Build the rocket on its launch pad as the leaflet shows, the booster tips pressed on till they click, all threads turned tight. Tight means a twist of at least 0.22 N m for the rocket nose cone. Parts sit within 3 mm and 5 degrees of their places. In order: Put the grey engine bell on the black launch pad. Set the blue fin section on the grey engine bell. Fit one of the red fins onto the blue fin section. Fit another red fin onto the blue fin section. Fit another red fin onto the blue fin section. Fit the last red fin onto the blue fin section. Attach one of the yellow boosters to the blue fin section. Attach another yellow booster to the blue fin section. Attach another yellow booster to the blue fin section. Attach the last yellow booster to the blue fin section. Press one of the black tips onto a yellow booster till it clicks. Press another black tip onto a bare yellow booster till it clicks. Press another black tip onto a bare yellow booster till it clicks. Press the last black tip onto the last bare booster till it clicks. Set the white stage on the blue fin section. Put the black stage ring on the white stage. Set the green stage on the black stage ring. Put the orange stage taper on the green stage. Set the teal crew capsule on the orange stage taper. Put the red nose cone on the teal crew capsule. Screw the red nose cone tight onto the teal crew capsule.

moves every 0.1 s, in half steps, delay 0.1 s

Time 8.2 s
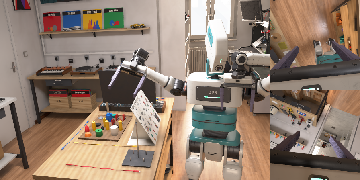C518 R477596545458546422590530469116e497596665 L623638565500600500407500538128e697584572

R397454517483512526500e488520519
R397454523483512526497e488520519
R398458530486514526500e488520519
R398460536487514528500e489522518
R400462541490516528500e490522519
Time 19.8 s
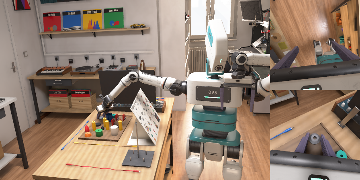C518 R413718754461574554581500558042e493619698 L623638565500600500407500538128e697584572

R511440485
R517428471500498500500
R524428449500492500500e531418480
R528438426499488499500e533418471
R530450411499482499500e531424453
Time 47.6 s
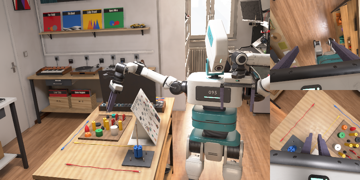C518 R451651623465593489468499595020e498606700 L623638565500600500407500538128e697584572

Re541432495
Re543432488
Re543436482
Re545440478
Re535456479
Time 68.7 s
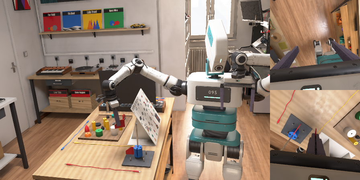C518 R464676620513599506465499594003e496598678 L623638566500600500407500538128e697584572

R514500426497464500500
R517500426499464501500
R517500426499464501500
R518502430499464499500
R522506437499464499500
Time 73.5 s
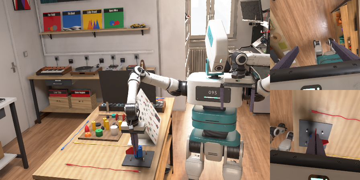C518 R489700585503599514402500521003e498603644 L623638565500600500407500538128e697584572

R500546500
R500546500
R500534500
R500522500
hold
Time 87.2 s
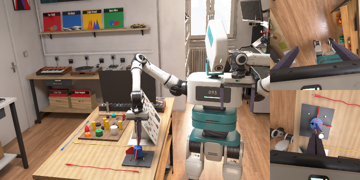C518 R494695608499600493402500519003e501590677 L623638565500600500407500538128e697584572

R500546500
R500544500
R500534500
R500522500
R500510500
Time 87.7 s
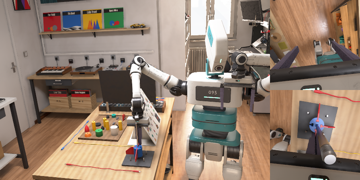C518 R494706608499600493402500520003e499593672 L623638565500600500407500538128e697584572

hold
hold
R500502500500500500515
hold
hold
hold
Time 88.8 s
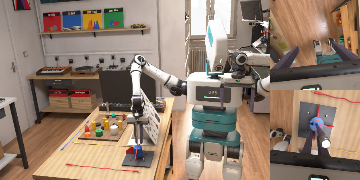C518 R494700608498600493402500520018e500591676 L623638565500600500407500538128e697584572

R442442480500478500500
R421464472497472500500
R411488470497470500500
R408504470497472500500
R410514468496474501500
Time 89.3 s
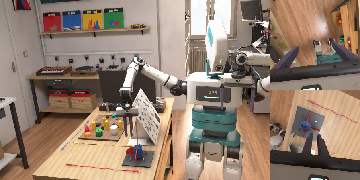C518 R478687603500600491400500499018e497596678 L623638565500600500407500538128e697584572

R412520468496474501500
R414524470497476503500
R425522473497480503500
R444518480496484501500
R465512485496490501500
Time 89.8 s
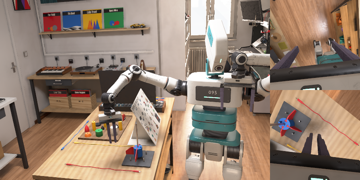C518 R454692595503599489403501477018e492606664 L623638565500600500407500538128e697584572

R486504494499496501500
R496500498
hold
hold
B504500503
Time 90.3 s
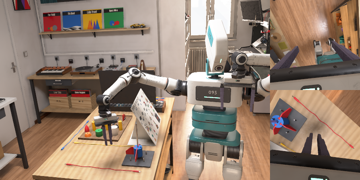C518 R450693593504599487404500472018e491609660 L623638565500600500407500538128e697584572

B515500513
B530501527
R500504492 B543502540
B552502549
R502500496501498501500 L503502497 B557502552
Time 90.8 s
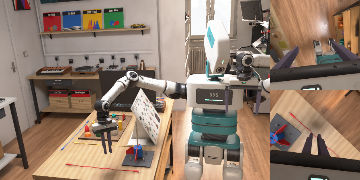C518 R452693563505599488407500463018e487609640 L627638552500600500404500529128e699584567

B556502551
R500500500500500500500 B549502545
B539502536
B525501524
R500496506 B510501510
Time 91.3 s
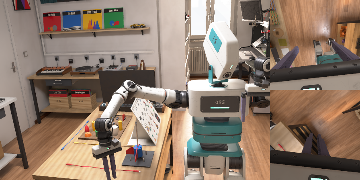C518 R463694510507599489415500448018e485609589 L637638529500600500401500513128e706584556

R498498507 L497496505 B500500497
B498500488
R499500501 B499500480
B501500473
R499500501 L500502497 B501500466
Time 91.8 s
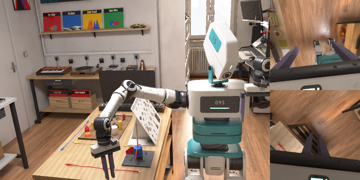C518 R459693515506599489413500451018e484609589 L634638528500600500401500516128e705584552

B501500459
L499500501 B500500451
B500500445
R499500501 B500500440
B500500435
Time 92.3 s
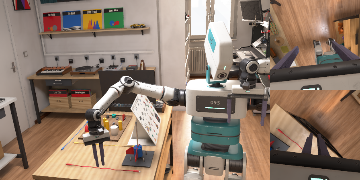C518 R443693545504599488406500467018e481609611 L617638525500600500406500534128e692584537

B500500430
R499500501500502500500 L499500501 B500500426
B500500423
B500500420
B500500419
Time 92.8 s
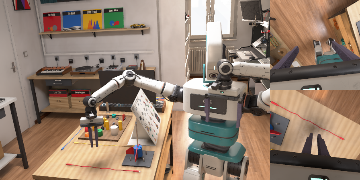C518 R429693595500599487400500495018e484609647 L591638528500600500419500558128e667584519

B500500418
B500500418
L500500500 B500500418
B500500420
B500500423
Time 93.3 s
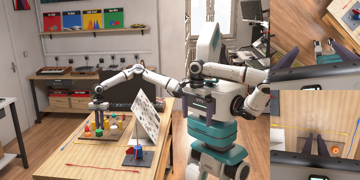C518 R431693653496599487404500527018e499609686 L564638539500600500441500581128e634584507

B500500426
R501500499 B500500429
B500500433
B500500439
B500500444
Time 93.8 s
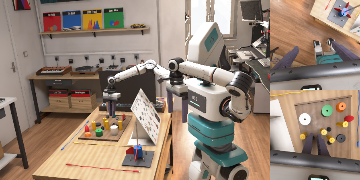C518 R447693701493599489414500552018e522609715 L544638555500600500465500594128e602584505

B500500450
R499500499 B500500457
B500500465
L500500497 B500500472
R499500499 B500500479
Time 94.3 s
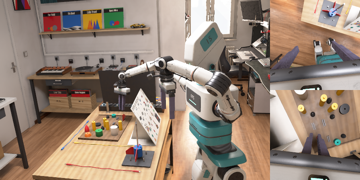C518 R463693727491599490424500565018e541609729 L535638567500600500481500598128e582584509

B500500487
R499500499501498499500 L501500499
R500500497
R500500497500500500500
hold
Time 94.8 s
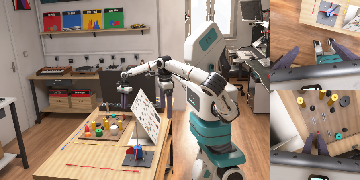C518 R466693732491599491426500567018e545609732 L533638569500600500484500599128e578584510

hold
R504480502501504504503 L501506477500492500500
R510456502504510510500 L504514451500482500500
R517428501505514517500 L507520427500474500500
R523412501505518520500 L507524413500470500500e542532448
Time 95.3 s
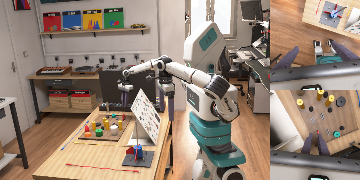C518 R467687732485599493429495571021e549606734 L534640562500600500475500597128e580586507

R526402499503518521500 L509526406500468500500e550536447
R529398496503516521500 L508526404500466500500e548542452
R533398489499514523500 L508526404499466499500e543546456
R536398484496512522500 L508526404497466500500e542546460
R538400479493508522500 L508526404497466500500e543546464
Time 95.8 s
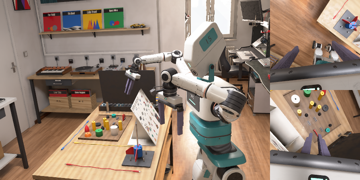C518 R475660730463593498444479580021e572599741 L536647536500600501446499584128e592597493

R540402475490504522500 L508526404497466500500e540546470
R543404470489502523500 L506526405499466501500e534546475
R544406466486500523500 L505522412499470501500
R546408461483498526500 L507518430499476499500
R546412461483494526500 L503514449499482499500
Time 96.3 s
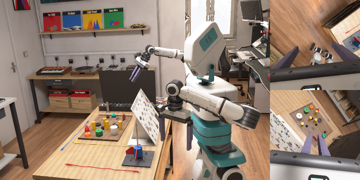C518 R486633722442581490452476584021e593602745 L538654512500600501423499564128e603610484

R546420459483492526500 L501506475
R545428457482490527500e558536504
R545438457482488527500e552542504 L500500500
R545448457482486527500
R540464458482486525500
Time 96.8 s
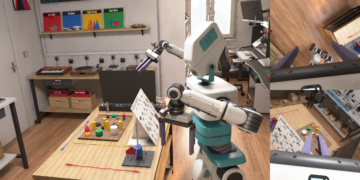C518 R499613711424559472451476584021e609612747 L538655507500600501420500560128e605614483

R536478462485484522500
R532490466486484518500
R529500469488484516500
R524510470488482516500 L500500500500498500500
R524514473488482514500
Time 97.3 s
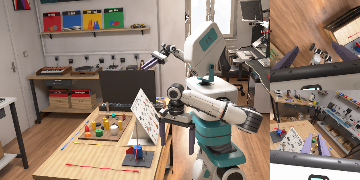C518 R508609701420539454444477579021e619627748 L538655507500600500420500560128e605614483

R515510484492490510500
hold
L499500499
hold
R502504496500498500500
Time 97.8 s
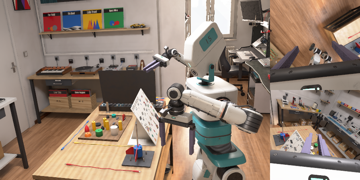C518 R511611698421532447440478577021e623635747 L538655507500600500419500559128e605614483

R512522484493488507500
R523540469488476514500
R525554462485470516500
R522566459485468516500
R514572455488466514500
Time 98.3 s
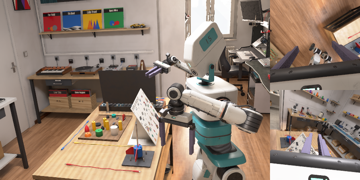C518 R515621691429518432429478567021e625646745 L538655507500600500419500559128e605614483

R505576452491466508500
R491576449496466504500
R479570446500468503500
R462554446507472499500
R446532446514478495500e397462538
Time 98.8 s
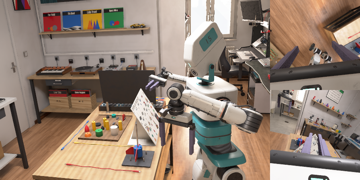C518 R513640677453509412413476544021e618657746 L538655507500600500419500559128e605614483

R429512445522484491500e378442535 L500500500
R418496445526490490500e367430523
R412484450530496492500
R410474460530500492500
R411470467532502490500
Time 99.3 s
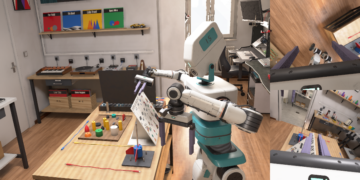C518 R492640663466533412407475526021e584641753 L538655507500600500419500559128e605613483

R411468475532504490500
R413466484532506490500
R417468494532508490500
R419472506532510490500e424430439
R424478517530512489500
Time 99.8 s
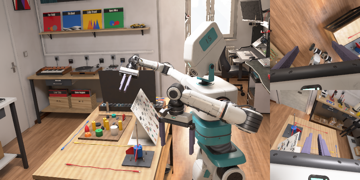C518 R469632658469560426405477522021e553622742 L538655507500600500419500559128e605614483

R433486530529512487500
R441498542526512487500
R449510562525514486500
R455522578523514484500
R465534593522514483500
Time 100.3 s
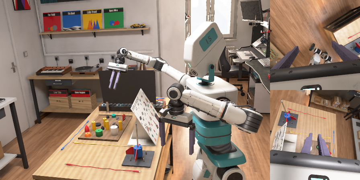C518 R453631669472580447405484526021e538608725 L538655507500600500419500559128e605614483

R475544601521512484500
R487552603516510485500
R495558602514510485500
R500560599514508485500
R508562595513506488500
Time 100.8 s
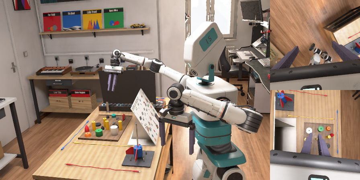C518 R448645696481591463406494533021e532609718 L538655507500600500419500559128e605614483

R513564593513504488500
R518566592513502488500
R521570586515498489500
R525572582516496491500
R530574578517494492500
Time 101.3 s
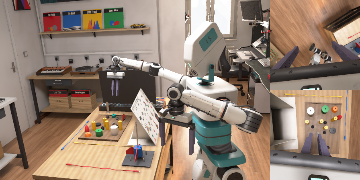C518 R453663721491596475406500534021e529615718 L538655507500600500419500559128e605614483

R533578575517490492500e524520535
R535584568517488495500
R535586560517488495500
R531588547514490498500
R521586532510492499500
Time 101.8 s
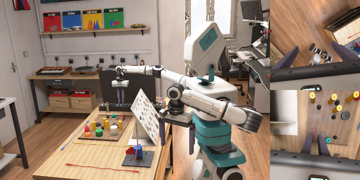C518 R462686739498599490403501525021e536622729 L538655507500600500419500559128e605614483

R511572515
R501552501
R497528497
hold
hold
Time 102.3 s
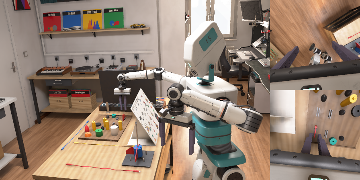C518 R464700742499600493403500522021e539628733 L538655507500600500419500559128e605614483

hold
hold
R500518497
R499538496
R500548497
R499544496
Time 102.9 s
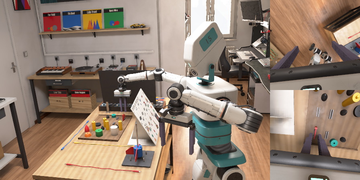C518 R464705741499600493403500522021e538629733 L538655507500600500419500559128e605614483

R499534496
R499524499
R500512500
hold
hold
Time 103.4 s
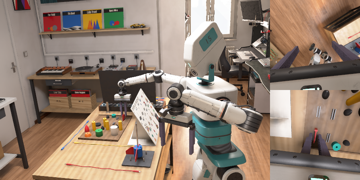C518 R464712741499600493402500522021e538633732 L538655507500600500419500559128e605614483

R500500500500500500479
hold
hold
hold
hold
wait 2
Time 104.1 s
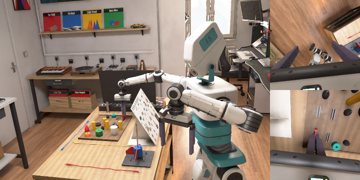C518 R464712741499600493403500522003e538633732 L538655507500600500419500559128e605614483

hold
R499482501
R499462501
R500438500500502500500
R503424492500504500500
R502430460500512500500e512462505
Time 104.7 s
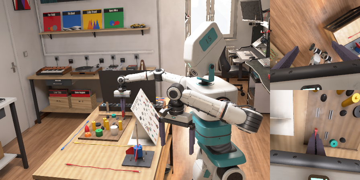C518 R464702741498600493403500523003e538630733 L538655507500600500419500559128e605614483

R500446428501520499500
R499462406501526499500
R498474397499528499500
R499478394497530500500
R500478392497530500500
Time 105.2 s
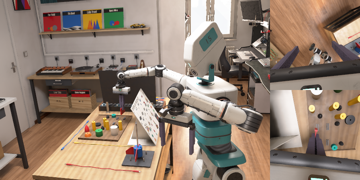C518 R463690719497600494410500543003e540622733 L538655507500600500419500559128e605614483

R500480392499530499500
R499480394500530500500e476474468
R497480392500530500500e477470462
R500478392497530500500
R500478392497530500500
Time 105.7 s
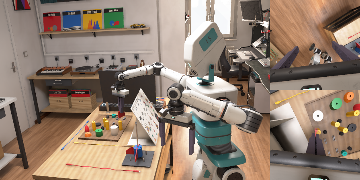C518 R463685689496600495426500567003e535616725 L538655507500600500419500559128e605614483

R499478394499530501500
R499480394500530500500
R499480394500530500500
R500480392500530500500e474474429
R504480394499532501500e478474428
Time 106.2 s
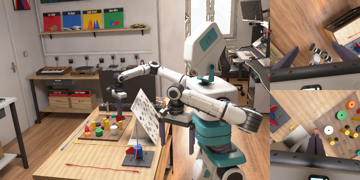C518 R463679660494600497448500585003e527610710 L538655507500600500419500559128e605614483

R514482396499534501500e484476431
R527488398499534501500
R545496406500536500500
R562502417499536499500
R577510430497536500500
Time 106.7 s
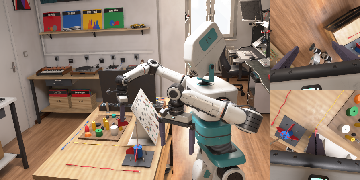C518 R471676632493600499478499598003e523604692 L538655507500600500419500559128e605614483

R589516444499536499500
R597522456500534500500
R598524463500530500500e515470487
R594524458499528499500e513472472
R582522445500526497500
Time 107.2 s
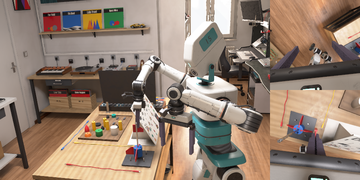C518 R496681618492600501509500600003e525596687 L538655507500600500419500559128e605614483

R545514422500518497500
R509508406499510499500
R492518416
R489528437
R492530467
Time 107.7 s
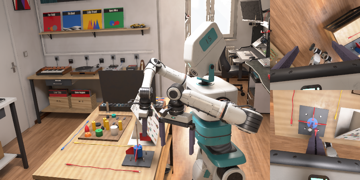C518 R503686598494600502521499598003e525597668 L538655507500600500419500559128e605614483

R496524490
R499514501
hold
hold
hold
R500502500500498500500
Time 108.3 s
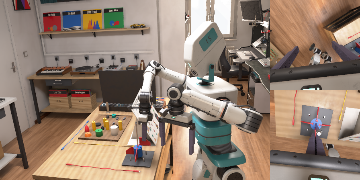C518 R502690595493600501521500598003e524600664 L538655507500600500419500559128e605614483

R500506500500496500500
R500512500
R500516500
R500518500
R500518500
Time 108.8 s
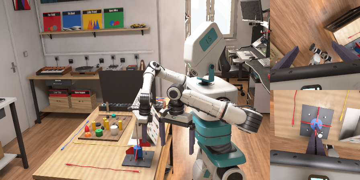C518 R502693595493600501519500598003e523601663 L538655507500600500419500559128e605614483

R500512500
hold
hold
R500518500
R500536500
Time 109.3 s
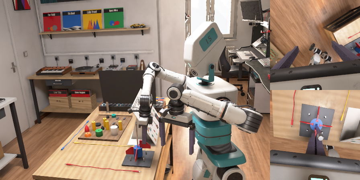C518 R502696595493600501519500598003e523602663 L538655507500600500419500559128e605614483

R500546500500502500500
R500546500
R499536499
R500522500
R500510500
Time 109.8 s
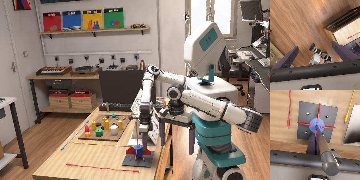C518 R502707595493600501520500598003e521607661 L538655507500600500419500559128e605614483

hold
hold
hold
R500502500500500500515
hold
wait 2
